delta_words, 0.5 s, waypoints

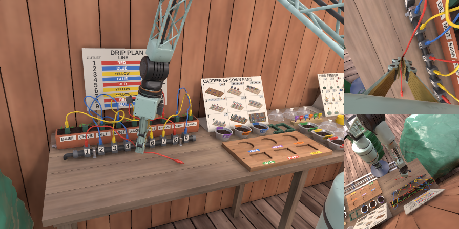R -100 529 898, -14 99 2, 12 0 99, 4. Base. Camera 602, 2 38 92, 100 -6 0

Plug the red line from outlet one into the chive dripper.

R tipaway 0 open 20 B499500500
